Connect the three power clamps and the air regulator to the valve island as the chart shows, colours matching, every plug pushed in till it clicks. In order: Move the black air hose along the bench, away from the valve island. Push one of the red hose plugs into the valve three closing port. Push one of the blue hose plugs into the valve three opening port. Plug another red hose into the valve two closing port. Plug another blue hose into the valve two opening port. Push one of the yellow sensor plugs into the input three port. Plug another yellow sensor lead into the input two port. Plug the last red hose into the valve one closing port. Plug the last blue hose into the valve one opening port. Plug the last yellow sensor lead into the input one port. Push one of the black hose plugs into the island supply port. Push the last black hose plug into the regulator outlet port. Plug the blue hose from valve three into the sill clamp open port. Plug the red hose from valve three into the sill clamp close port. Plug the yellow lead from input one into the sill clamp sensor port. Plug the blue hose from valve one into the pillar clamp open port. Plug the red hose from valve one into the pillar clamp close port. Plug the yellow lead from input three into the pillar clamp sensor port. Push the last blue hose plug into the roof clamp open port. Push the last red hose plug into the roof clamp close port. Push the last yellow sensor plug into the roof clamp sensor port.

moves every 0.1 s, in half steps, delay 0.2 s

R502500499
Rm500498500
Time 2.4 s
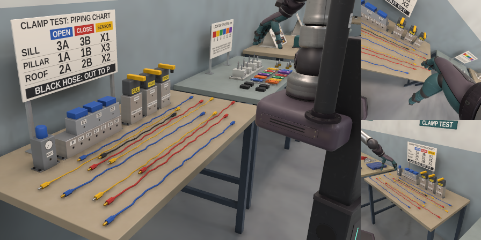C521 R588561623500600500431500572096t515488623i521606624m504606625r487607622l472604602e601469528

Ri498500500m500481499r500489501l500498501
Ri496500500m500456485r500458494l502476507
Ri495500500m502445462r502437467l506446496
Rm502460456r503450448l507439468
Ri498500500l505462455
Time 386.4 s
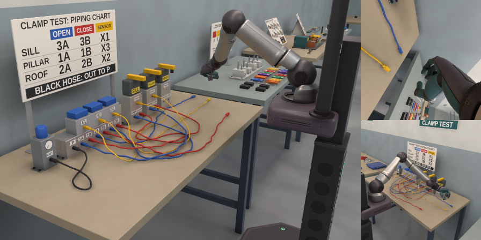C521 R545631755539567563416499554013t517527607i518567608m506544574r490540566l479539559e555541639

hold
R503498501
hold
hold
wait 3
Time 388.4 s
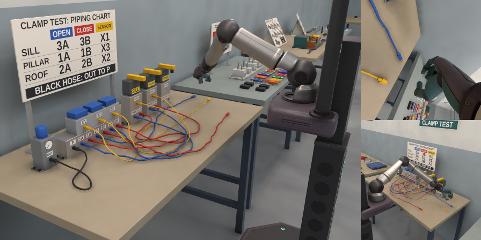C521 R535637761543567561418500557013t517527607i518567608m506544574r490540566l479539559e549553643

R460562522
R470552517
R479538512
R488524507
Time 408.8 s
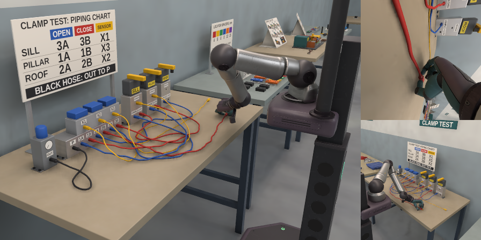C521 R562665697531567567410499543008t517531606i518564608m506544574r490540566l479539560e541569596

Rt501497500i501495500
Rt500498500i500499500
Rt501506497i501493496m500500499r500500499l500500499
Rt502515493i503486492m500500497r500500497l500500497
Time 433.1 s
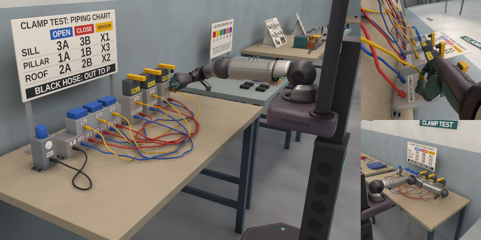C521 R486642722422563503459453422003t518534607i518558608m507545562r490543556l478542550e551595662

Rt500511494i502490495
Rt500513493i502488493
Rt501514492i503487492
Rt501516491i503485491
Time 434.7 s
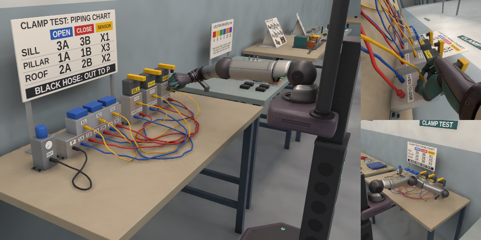C521 R484642723421561501460449424003t519534606i518559608m507545562r490543556l478542550e553596665

R494500510488504511500
R494500510488504511500
R493502508490504510500
R491504509490504508500
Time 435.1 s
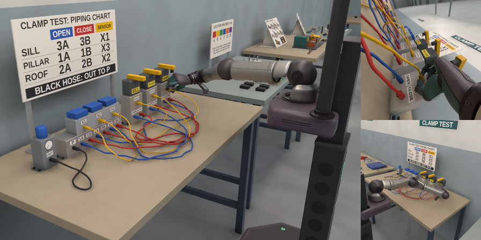C521 R483642724417556498462442428002t519534606i518559608m507545562r490543556l478542550e555598668

R491504509494504506500
R492504511
R495504512
R495506512
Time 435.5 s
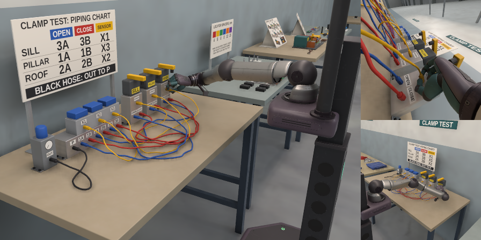C521 R483642724415552497464437431002t520535606i518559608m507545562r490543556l478542550e556600669

hold
R495506512
hold
hold
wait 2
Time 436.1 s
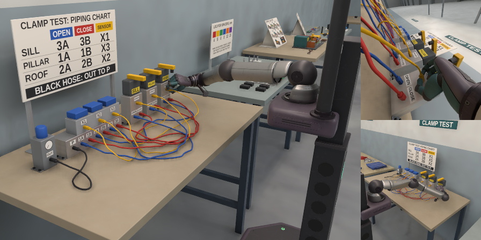C521 R483642724414551496465436432002t520536605i518560608m507545562r490543556l478542550e557600670

hold
R496504509t500511494i502487493
R498502505498500501500t500499500i500499500
R499500503t500497500i500502500
R503498498t500495501i500504500
Rt500494502i500504500
R506494494t500497501
R506490499m500499502r500499501l500499501
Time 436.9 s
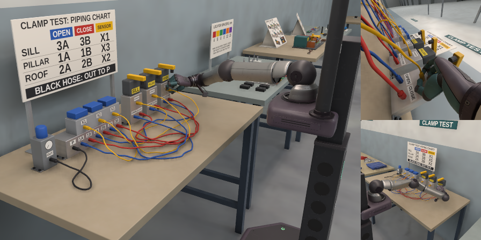C521 R482643725414551496465435432006t520533605i518563609m507545562r490543556l478542550e557600670

R510486501t499499500m500499506r500499502l501497503
R518478508t498499500i500500499m500498507r500498506l500499504
R526470513m500499507r500499504l500499503
R529466516m500500506r500497504l501499506
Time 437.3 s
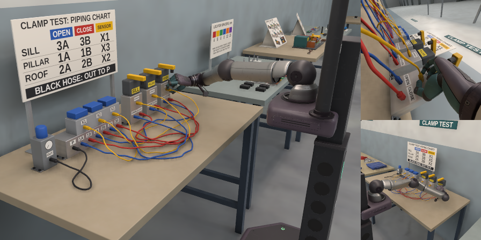C521 R483642725414550496465435433010t520530606i518566609m507544563r490542556l478541551e556599669

R527466515r500498503l501499504
R522474511r500499503l501500504
R516482507i500499500
R509490504m500500501r500501501l500500501
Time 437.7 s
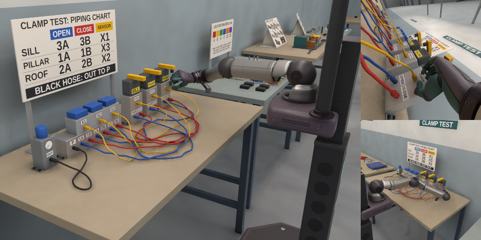C521 R487637727414550496465435432010t518529606i518566608m507543573r490539563l479539558e557596670

Rr500501501
Rr500501501
Rr500500501
Rr500500501
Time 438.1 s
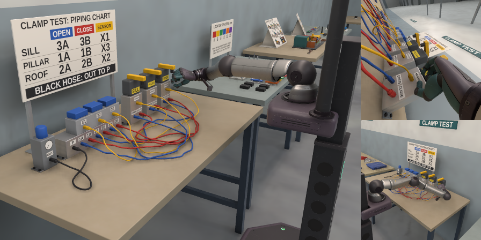C521 R489635728414551496465435432010t518529606i518565608m507543574r490540565l479539559e557595671

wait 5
R503498496
hold
hold
hold
hold
R509496495t498489501i498512500
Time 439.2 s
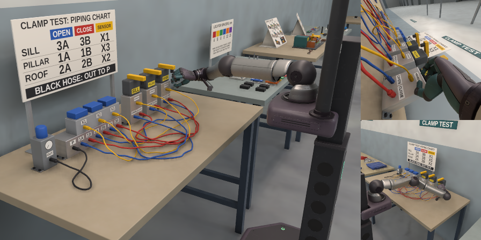C521 R489635728414551496465435432010t518529606i518565608m507543574r490540566l479539559e557595671

R518496492t497483508i497522512
R537494484t497480514i498520514
R553492475t497486512
R568490469t499492506i500503503e476486470
R575488470t499499501
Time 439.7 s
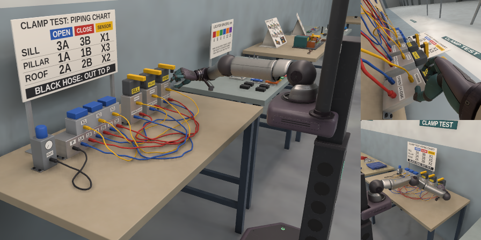C521 R491634727414550496465435432036t515513615i515585619m507543574r490540566l479539559e556594669

R581486469t500500501
R594478468t501499500e541358537
R608470463e568330552
R616460461e583342550
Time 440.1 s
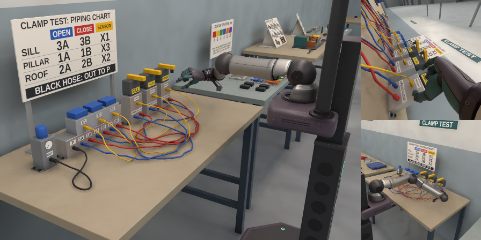C521 R501633723414550497465435432044t514507621i515588622m507543574r490540566l479539559e552589665

R618456461e588368543
R618452469e591386536
R617452471e593400531
R608454476e589414524
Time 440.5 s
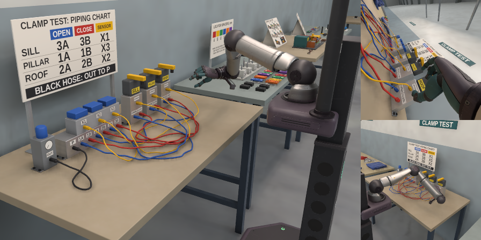C521 R520628718413550498464435433045t515505621i515588622m507543574r490540566l479539559e564563673

R598460479e581430519
R580466483e572444515
R566474486e561456512
R547480490e549470509
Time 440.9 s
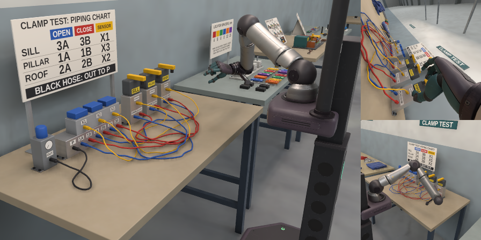C521 R538621713414550497465435433045t515505621i515588622m507543574r490540566l479539559e578548677

R531486494e535480506
R516492496e523488503
hold
hold
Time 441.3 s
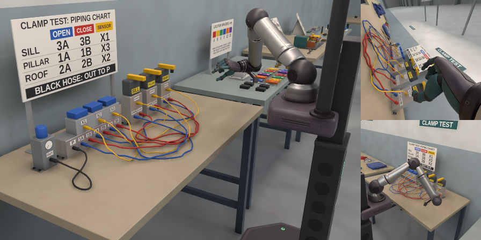C521 R547617712414550497465435433045t515505621i515588622m507543574r490540566l479539559e587542679

hold
hold
hold
hold
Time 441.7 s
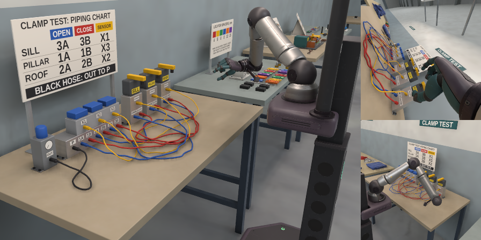C521 R547617712414550496465435433045t515505621i515588622m507543574r490540566l479539559e588541679

hold
hold
hold
hold
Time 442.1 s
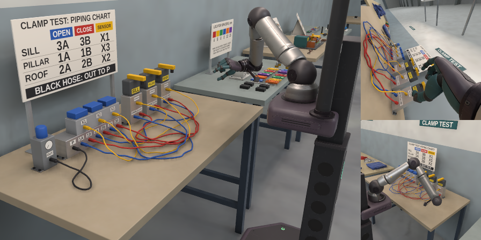C521 R548617712414551496465435433045t515505621i515588622m507543574r490540566l479539559e588541679

hold
hold
hold
hold
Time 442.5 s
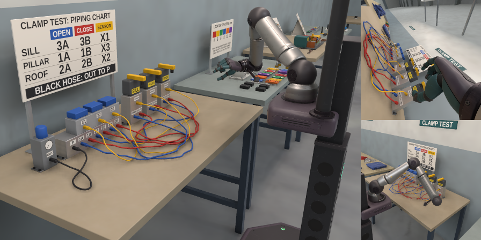C521 R548617712414551496465435433045t515505621i515588622m507543574r490540566l479539559e588541679

done
